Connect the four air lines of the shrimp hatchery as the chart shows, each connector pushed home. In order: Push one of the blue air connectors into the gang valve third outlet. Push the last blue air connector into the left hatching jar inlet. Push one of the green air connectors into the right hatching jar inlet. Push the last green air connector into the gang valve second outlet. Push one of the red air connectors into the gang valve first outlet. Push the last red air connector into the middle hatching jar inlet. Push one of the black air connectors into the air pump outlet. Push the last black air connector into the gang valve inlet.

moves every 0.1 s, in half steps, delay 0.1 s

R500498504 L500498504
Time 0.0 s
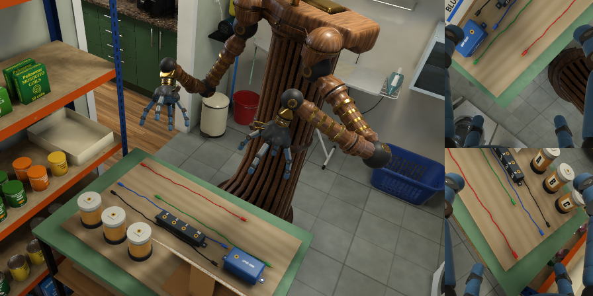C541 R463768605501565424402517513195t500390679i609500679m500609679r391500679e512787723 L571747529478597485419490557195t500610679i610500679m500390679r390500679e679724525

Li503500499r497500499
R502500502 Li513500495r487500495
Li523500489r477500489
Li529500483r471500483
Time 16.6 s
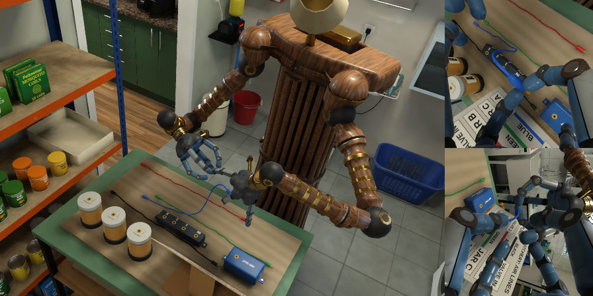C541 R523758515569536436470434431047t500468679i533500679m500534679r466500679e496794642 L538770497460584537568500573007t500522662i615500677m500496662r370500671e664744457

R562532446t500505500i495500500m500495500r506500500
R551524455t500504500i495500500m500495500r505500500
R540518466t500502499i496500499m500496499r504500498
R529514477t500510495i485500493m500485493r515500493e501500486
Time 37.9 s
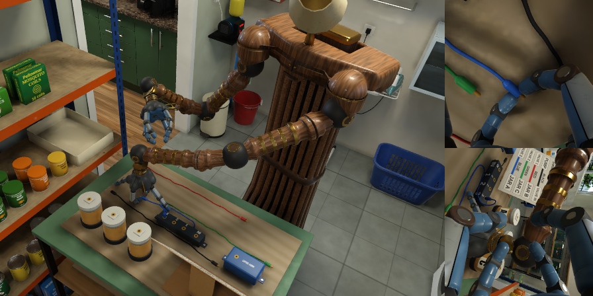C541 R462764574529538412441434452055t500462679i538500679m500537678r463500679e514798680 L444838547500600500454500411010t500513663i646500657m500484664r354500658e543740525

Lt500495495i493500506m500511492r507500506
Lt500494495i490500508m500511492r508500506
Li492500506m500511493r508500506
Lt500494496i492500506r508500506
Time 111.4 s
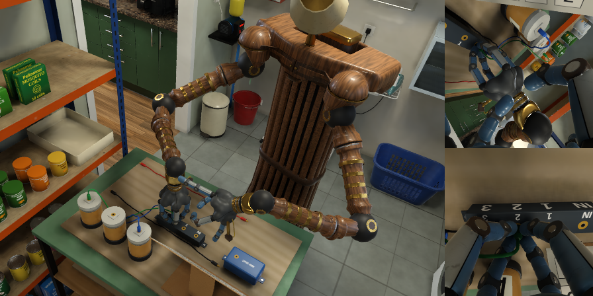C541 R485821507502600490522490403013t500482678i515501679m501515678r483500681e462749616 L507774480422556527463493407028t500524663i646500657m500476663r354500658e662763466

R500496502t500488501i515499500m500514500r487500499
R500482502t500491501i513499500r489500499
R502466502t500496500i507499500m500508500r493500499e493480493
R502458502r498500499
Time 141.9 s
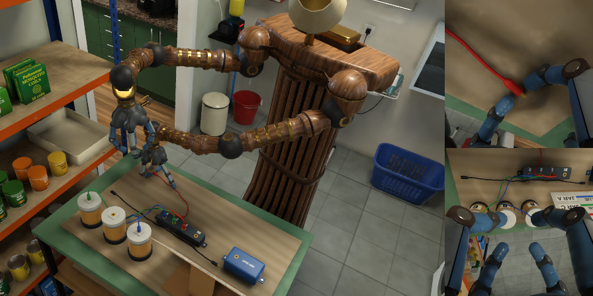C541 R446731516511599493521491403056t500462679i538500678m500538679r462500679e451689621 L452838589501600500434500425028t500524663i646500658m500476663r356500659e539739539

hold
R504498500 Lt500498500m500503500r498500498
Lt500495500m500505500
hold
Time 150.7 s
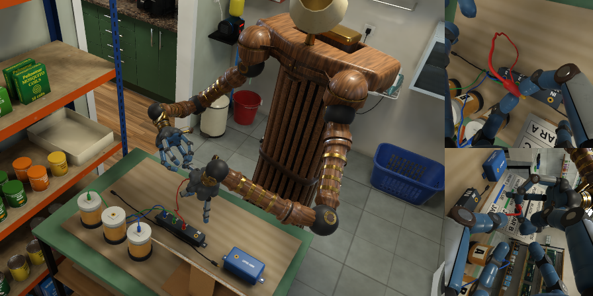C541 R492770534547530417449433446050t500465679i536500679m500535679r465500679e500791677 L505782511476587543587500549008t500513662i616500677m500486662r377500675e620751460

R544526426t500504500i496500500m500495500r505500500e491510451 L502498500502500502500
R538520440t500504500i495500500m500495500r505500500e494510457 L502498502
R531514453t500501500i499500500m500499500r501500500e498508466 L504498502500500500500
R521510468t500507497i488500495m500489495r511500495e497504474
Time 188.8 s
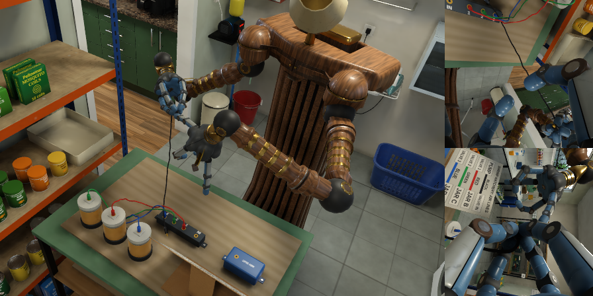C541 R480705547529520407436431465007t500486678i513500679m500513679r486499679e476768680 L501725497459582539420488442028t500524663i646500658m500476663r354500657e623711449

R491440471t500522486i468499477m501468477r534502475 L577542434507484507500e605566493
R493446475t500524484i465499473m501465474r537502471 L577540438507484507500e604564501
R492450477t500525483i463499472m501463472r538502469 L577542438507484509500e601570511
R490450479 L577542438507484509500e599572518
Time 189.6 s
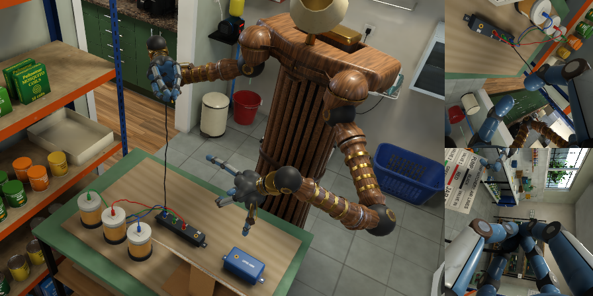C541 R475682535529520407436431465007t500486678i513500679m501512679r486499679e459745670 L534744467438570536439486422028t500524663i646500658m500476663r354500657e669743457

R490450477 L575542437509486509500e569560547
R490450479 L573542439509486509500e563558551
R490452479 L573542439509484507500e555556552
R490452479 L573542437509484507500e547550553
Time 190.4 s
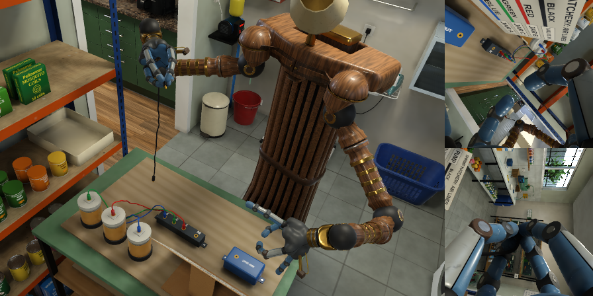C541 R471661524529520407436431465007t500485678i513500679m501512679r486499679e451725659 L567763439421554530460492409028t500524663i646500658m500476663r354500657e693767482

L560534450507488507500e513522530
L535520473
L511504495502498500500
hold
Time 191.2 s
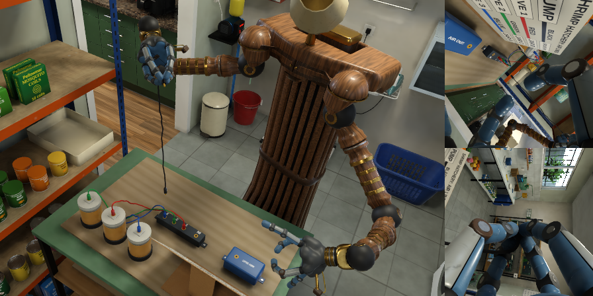C541 R471660524529520406436431466007t500485678i513500679m501512679r486499679e451724659 L575768432418550528465495406028t500524663i646500658m500476663r354500657e695771487

L499498506
R499500506
hold
hold
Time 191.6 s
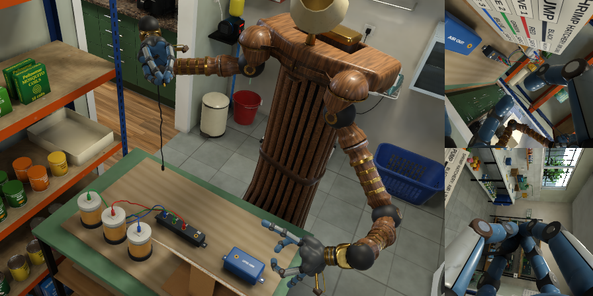C541 R470660524529520406436431466007t500485678i513500679m501512679r486499679e451725659 L575768432418550528465495406028t500524663i646500658m500476663r354500657e695771487

hold
hold
hold
hold
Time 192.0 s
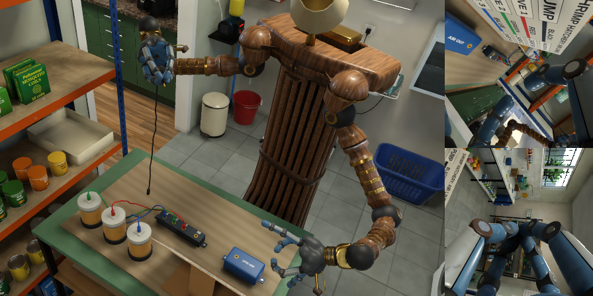C541 R470660524529520406436431466007t500486678i513500679m501512679r486499679e451725659 L575768432418550528465495406028t500524663i646500658m500476663r354500657e695771487

hold
hold
hold
hold
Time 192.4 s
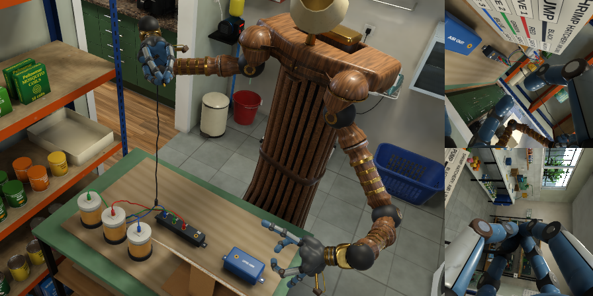C541 R470660524529520406436431466007t500486678i513500679m501512679r486499679e451725659 L575768432418550528465495406028t500524663i646500658m500476663r354500657e695771487

hold
hold
hold
hold
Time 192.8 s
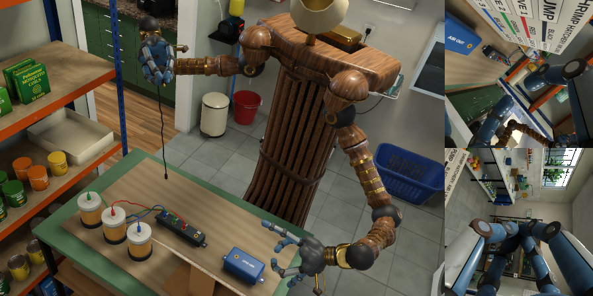C541 R470660524529520406436431466007t500485678i513500679m501512679r486499679e451724659 L575768432418550528465495406028t500524663i646500658m500476663r354500657e695771487

hold
hold
hold
hold
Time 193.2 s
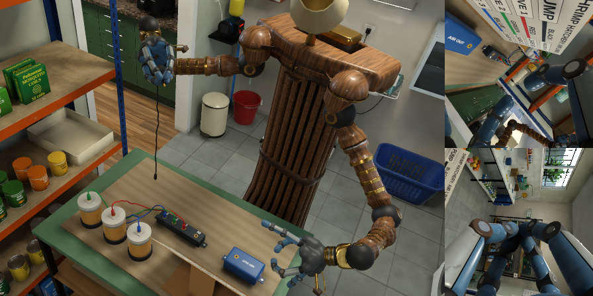C541 R470660524529520406436431466007t500485678i513500679m501512679r486499679e451724659 L575768432418550528465495406028t500524663i646500658m500476663r354500657e695771487

hold
hold
hold
hold
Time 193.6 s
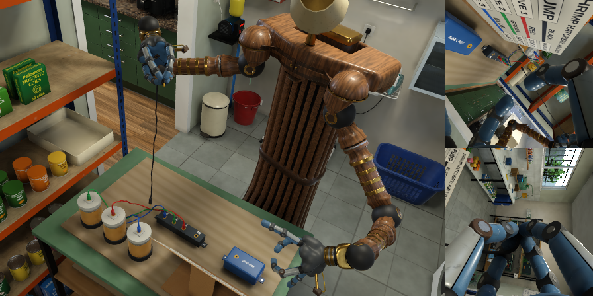C541 R470660524529520406436431466007t500485678i513500679m501512679r486499679e451724659 L575768432418550528465495406028t500524663i646500658m500476663r354500657e695771487

hold
hold
Ri473498482r529501480
hold
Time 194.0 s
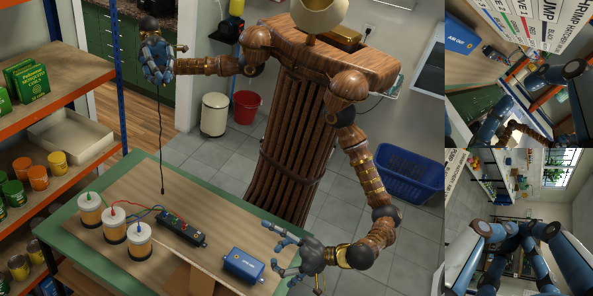C541 R470660524529520406436431466007t500485678i513500679m501512679r486499679e451725659 L575768432418550528465495406028t500524663i646500658m500476663r354500657e695771487

hold
hold
hold
hold
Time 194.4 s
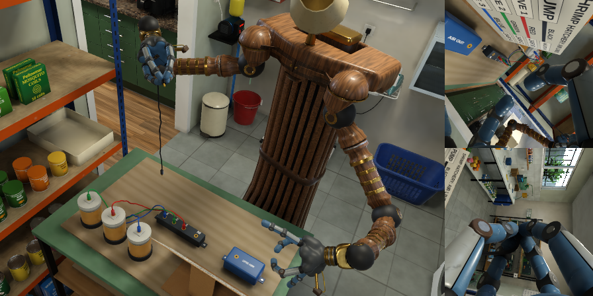C541 R470660524529520406436431466007t500485678i513500679m501512679r486499679e451725659 L575768432418550528465495406028t500524663i646500658m500476663r354500657e695771487

hold
hold
hold
hold
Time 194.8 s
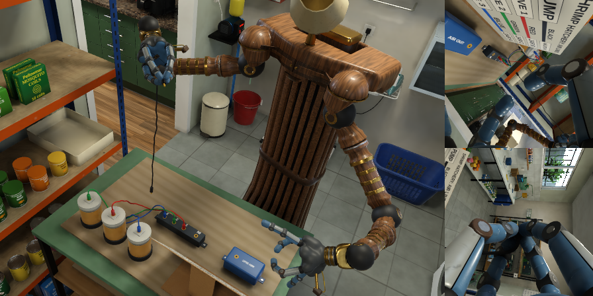C541 R470660524529520406436431466007t500485678i513500679m501512679r486499679e451724659 L575768432418550528465495406028t500524663i646500658m500476663r354500657e695771487

hold
hold
hold
hold
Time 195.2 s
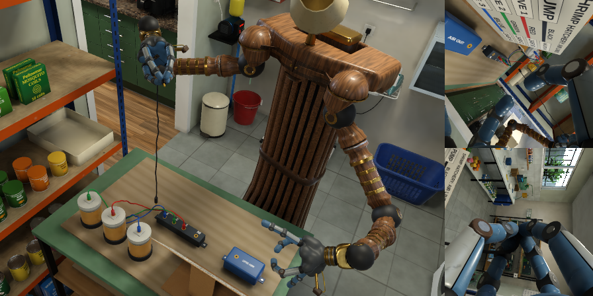C541 R470660524529520406436431466007t500485678i513500679m501512679r486499679e451725659 L575768432418550528465495406028t500524663i646500658m500476663r354500657e695771487

hold
hold
hold
hold
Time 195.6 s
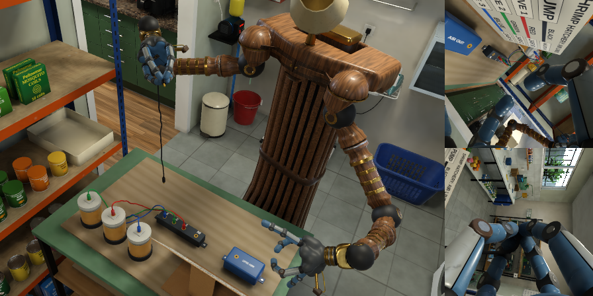C541 R470660524529520406436431466007t500485678i513500679m501512679r486499679e451725659 L575768432418550528465495406028t500524663i646500658m500476663r354500657e695771487

hold
hold
hold
hold
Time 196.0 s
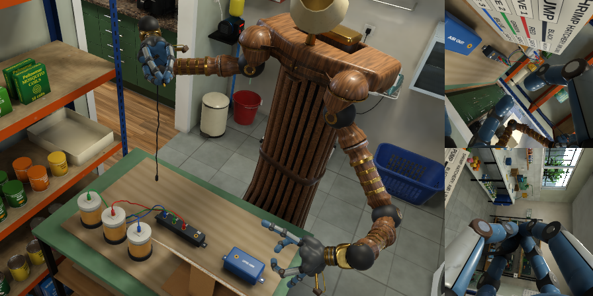C541 R470660524529520406436431466007t500485678i513500679m501512679r486499679e451724659 L575768432418550528465495406028t500524663i646500658m500476663r354500657e695771487

hold
hold
hold
hold
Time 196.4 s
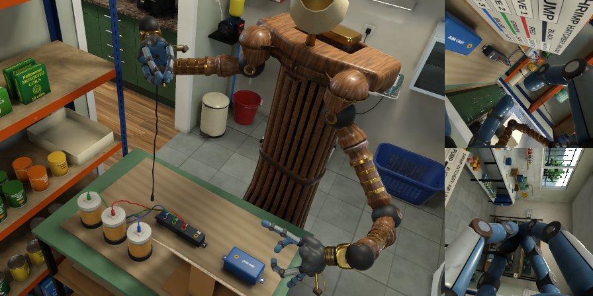C541 R470660524529520406436431466007t500485678i513500679m501512679r486499679e451724659 L575768432418550528465495406028t500524663i646500658m500476663r354500657e695771487

hold
hold
hold
hold
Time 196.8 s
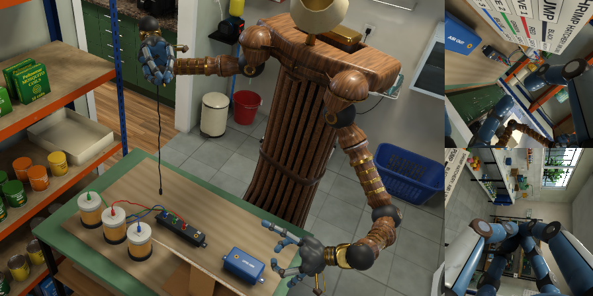C541 R470660524529520406436431466007t500485678i513500679m501512679r486499679e451725659 L575768432418550528465495406028t500524663i646500658m500476663r354500657e695771487

hold
hold
hold
hold
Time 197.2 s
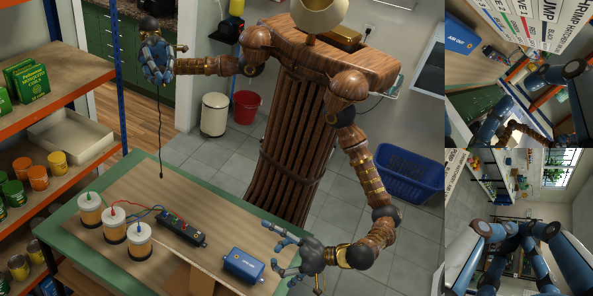C541 R470660524529520406436431466007t500485678i513500679m501512679r486499679e451724659 L575768432418550528465495406028t500524663i646500658m500476663r354500657e695771487

hold
hold
hold
hold
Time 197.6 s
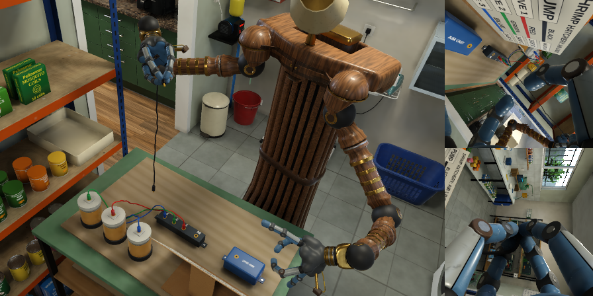C541 R470660524529520406436431466007t500485678i513500679m501512679r486499679e451724659 L575768432418550528465495406028t500524663i646500658m500476663r354500657e695771487

hold
hold
hold
hold
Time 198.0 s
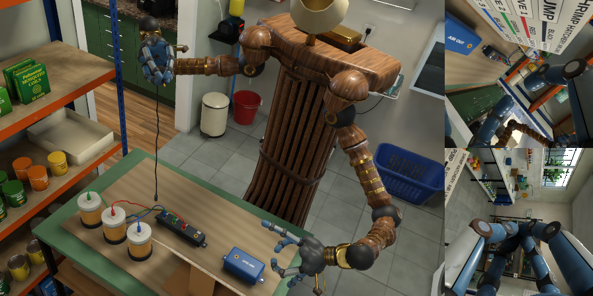C541 R470660524529520406436431466007t500485678i513500679m501512679r486499679e451725659 L575768432418550528465495406028t500524663i646500658m500476663r354500657e695771487

Ri473499482m500474483r529500479
hold
hold
hold
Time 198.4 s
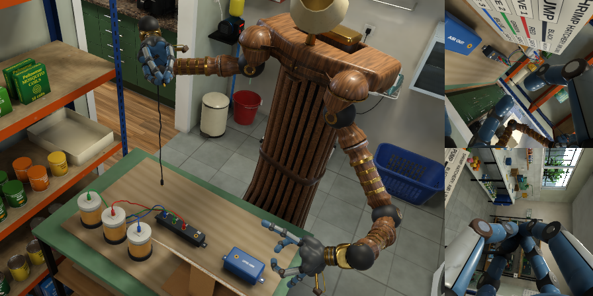C541 R470660524529520406436431466007t500485678i513500679m500512679r486498679e451725659 L575768432418550528465495406028t500524663i646500658m500476663r354500657e695771487

hold
hold
hold
hold
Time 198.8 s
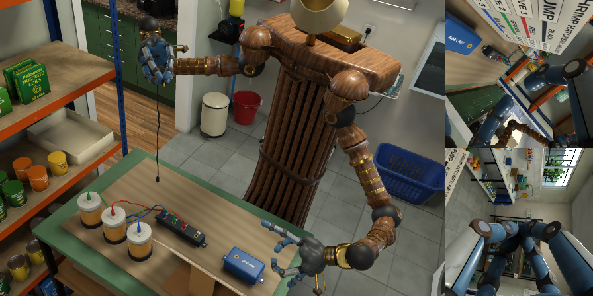C541 R470660524529520406436431466007t500485678i513500679m500512679r486498679e451724659 L575768432418550528465495406028t500524663i646500658m500476663r354500657e695771487

hold
hold
hold
hold
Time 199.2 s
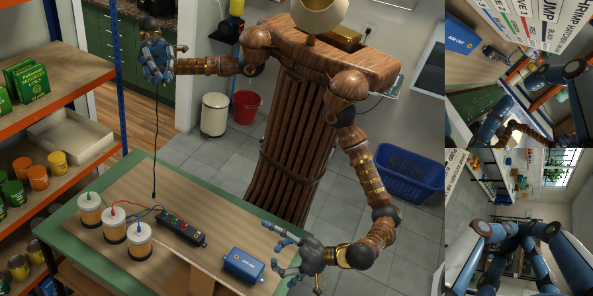C541 R470660524529520406436431466007t500485678i513500679m500512679r486498679e451724659 L575768432418550528465495406028t500524663i646500658m500476663r354500657e695771487

hold
hold
hold
hold
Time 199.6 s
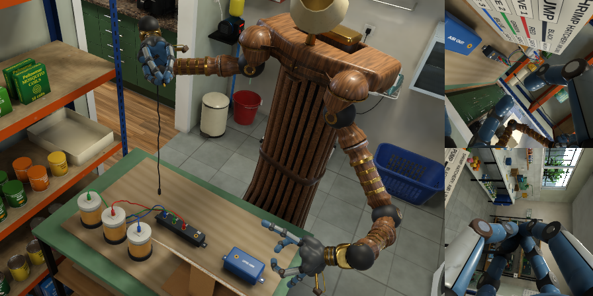C541 R470660524529520406436431466007t500485678i513500679m500512679r486498679e451725659 L575768432418550528465495406028t500524663i646500658m500476663r354500657e695771487

hold
hold
hold
R522502524506500503500
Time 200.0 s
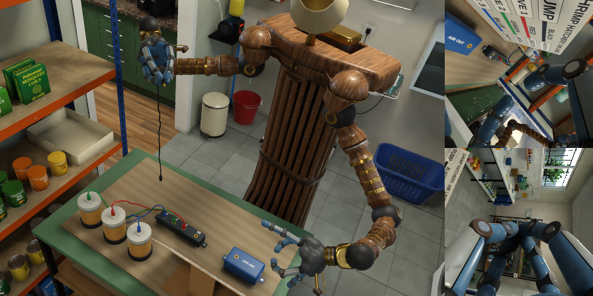C541 R470660524529520406436431466007t500485678i513500679m500512679r486498679e451724659 L575768432418550528465495406028t500524663i646500658m500476663r354500657e695771487

R543508549510500505500
R557510566513500507500t500520488i471499481m501472482r531501478e505478551 L502496504
R567514575517498508500t500522486i468499477m501469478r534501474e506468557
R570516580517498508500t500525484i465499474m501466475r537501471e509468553
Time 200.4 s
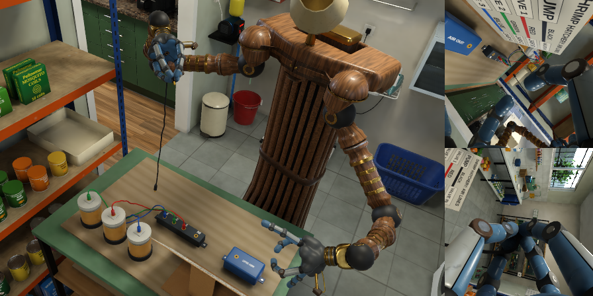C541 R482663538528530409439432459007t500486678i513500679m501512679r486499679e452720670 L575768432418550528465495406028t500524663i646500658m500476663r354500657e695771487

R570518576519498508500t500526483i463499472m501464473r539501469e507470547
R572530562519496506500e508472539
R574544542519496506500e505476527
R565560509519496508500e498478502
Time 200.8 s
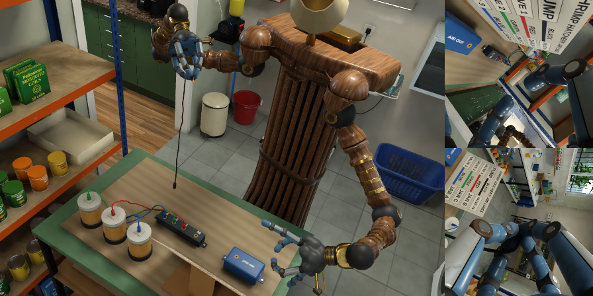C541 R497671551526544414444434450007t500486678i513500679m501512679r486499678e454714680 L575768432418550528465495406028t500524663i646500658m500476663r354500657e695771487

R555574476519496508500e490478477
R543578452519496506500e484476456
R536576443519498506500e481474448
R534574443519498508500e482468438
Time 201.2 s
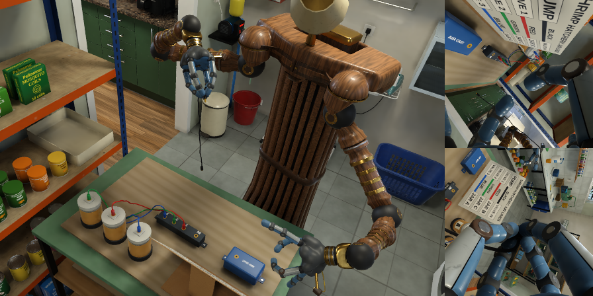C541 R507688542525557422448439440007t500486678i513500679m501512679r486499678e451709672 L575768432418550528465495406028t500524663i646500658m500476663r354500657e695771487

R536574445517498508500e485470432
R536576445517498508500e485468430
R536576443517498508500
R534574441517498508500
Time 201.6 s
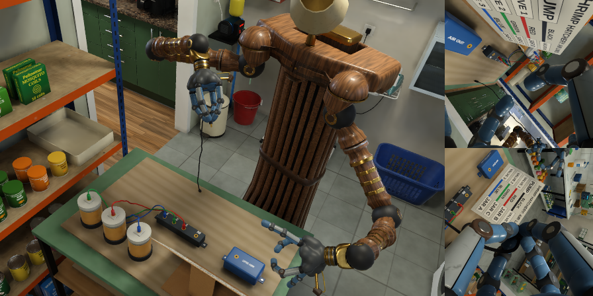C541 R515706529523569431453446431007t500486678i513500679m501512679r486499678e448702657 L575768432418550528465495406028t500524663i646500658m500476663r354500657e696772487

R532574441517498510500
R534576443517498510500i462500470m499462470r536501472
R534574443517500508500e502480406
R534574443517500508500e508480400
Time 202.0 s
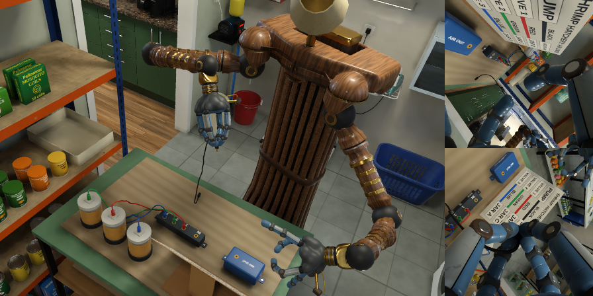C541 R523724516519579441457453423007t500486678i512501679m500512679r486499679e448697636 L575768432418550528465495406028t500524663i646500658m500476663r354500657e695771487

R534574443517498508500e513490399
R534576443517498506500e519500397
R534576443517498508500e523504398
R534576443517498508500e529502398
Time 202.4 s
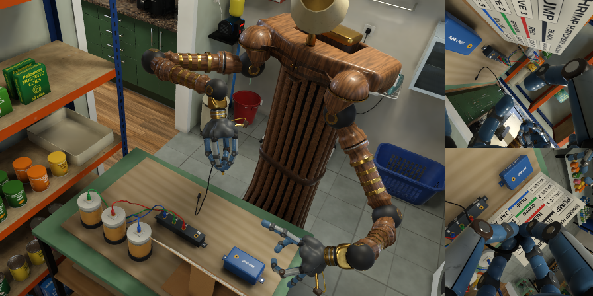C541 R531742503516587454461462416007t500486678i512501679m500512679r486499679e452696614 L575768432418550528465495406028t500524663i646500658m500476663r354500657e695771487

R534576441517498508500
R534576443517498508500
R534574443515498506500
R534576441515498506500e552520403
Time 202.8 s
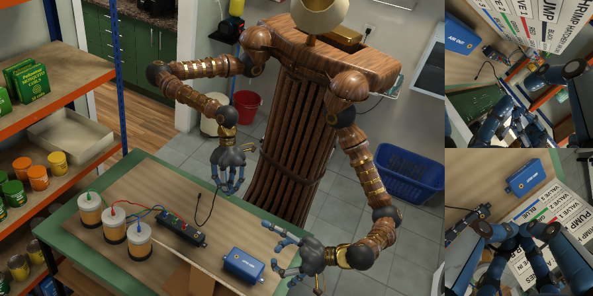C541 R538760490512593466465472411007t500486678i512501679m500512679r486499679e461699592 L575768432418550528465495406028t500524663i646500658m500476663r354500657e695771487

R534576441517498508500e556518405
R534574441517498508500e564522406
R536576441515496506500e567528413
R536578443515496506500e571532419
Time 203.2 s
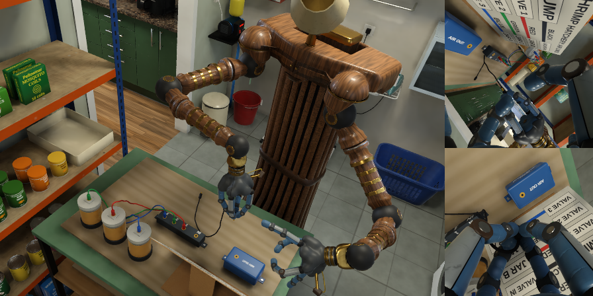C541 R546777476508598480468484407007t500486678i512501679m500512679r486499679e475704572 L575768432418550528465495406028t500524663i646500658m500476663r354500657e695771487

R532578447515498506500e577534422
R524578458512500505500e567540439
R519578472508500505500e555542455
R510568485e535538475
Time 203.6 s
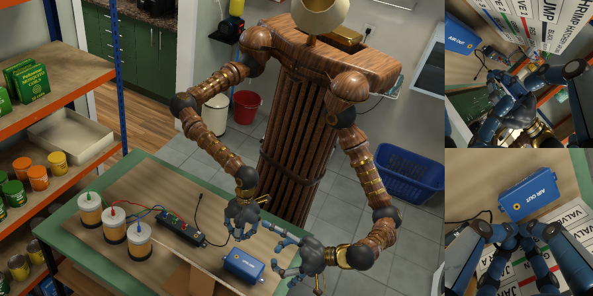C541 R552795467504600491470493405007t500486678i512501679m500512679r486499679e489712558 L575768432418550528465495406028t500524663i646500658m500476663r354500657e695771487

R502554496e519532488
R500530502
hold
Rt500523485i465499474m500465474r534501475
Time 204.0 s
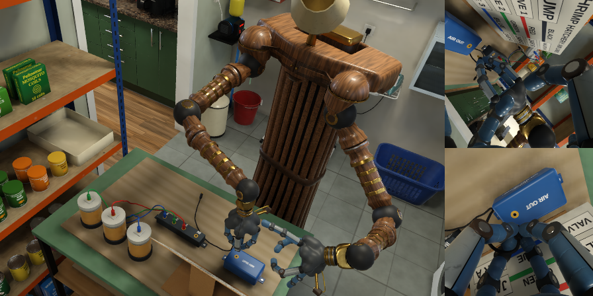C541 R552803466503600491470493405007t500486678i512501679m500512679r486499679e491716558 L575768432418550528465495406028t500524663i646500658m500476663r354500657e695771487

Rt500518489i472499481m500472481r527501482
hold
hold
R498496502i472500481
hold
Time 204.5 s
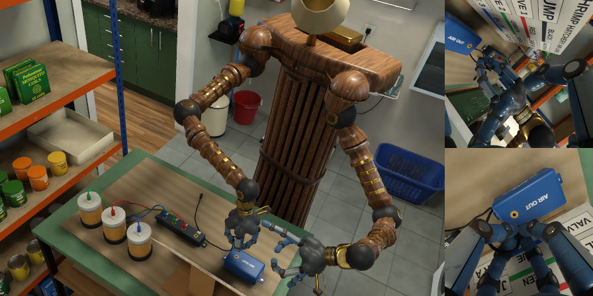C541 R552803466503600491470492405007t500486678i513500679m500512679r486499679e491716558 L575768432418550528465495406028t500524663i646500658m500476663r354500657e695771487

hold
hold
R500514504502498498500
R499528506506498497500
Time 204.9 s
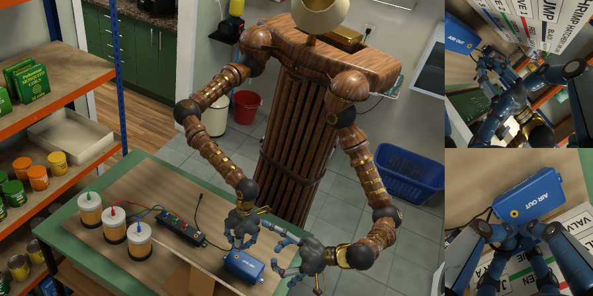C541 R552804466504600492470493405007t500486678i513500679m500512679r486499679e491717558 L575768432418550528465495406028t500524663i646500658m500476663r354500657e695771487

R500536504504500498500
R500534502
R502528504
R502522504
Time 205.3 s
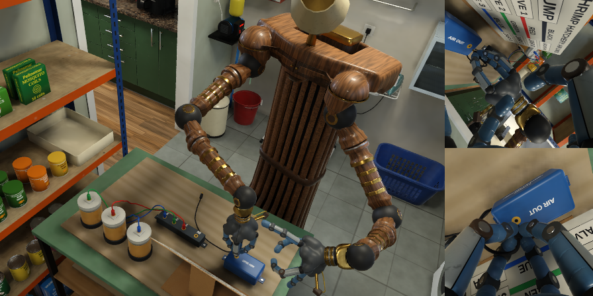C541 R552812466505600494470496405007t500486678i513500679m500512679r486499679e493722557 L575768432418550528465495406028t500524663i646500658m500476663r354500657e695771487

R500516504e506506497
R500510504
R500508502
R500508502
